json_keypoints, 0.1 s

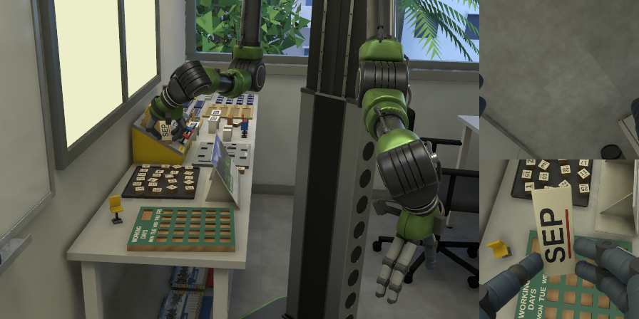R 408 -217 298, -32 -48 -82, -87 48 5, 25, tips 0 -22 145, 12 21 146, -12 21 146. L 441 593 234, 0 0 -100, -100 0 0, 126, tips 0 75 145, 12 -74 147, -12 -74 147. Base. Camera 1198 956 720, -64 -69 -33, -74 67 3
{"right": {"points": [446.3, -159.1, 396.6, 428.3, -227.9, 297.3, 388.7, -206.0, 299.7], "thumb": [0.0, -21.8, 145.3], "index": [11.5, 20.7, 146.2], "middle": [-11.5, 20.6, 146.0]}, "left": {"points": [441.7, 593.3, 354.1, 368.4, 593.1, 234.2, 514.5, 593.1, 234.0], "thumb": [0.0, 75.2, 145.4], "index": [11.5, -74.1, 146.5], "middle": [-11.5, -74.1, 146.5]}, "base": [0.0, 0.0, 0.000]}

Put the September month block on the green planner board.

{"right": {"points": [457.7, -177.1, 368.8, 436.4, -236.5, 265.7, 409.9, -221.8, 267.1], "thumb": [0.0, -12.2, 142.6], "index": [11.5, 12.4, 143.6], "middle": [-11.5, 13.5, 144.0]}, "left": {"points": [442.1, 593.9, 353.7, 368.7, 593.7, 233.9, 514.8, 593.7, 233.5]}, "base": [0.0, -0.1, 0.000]}
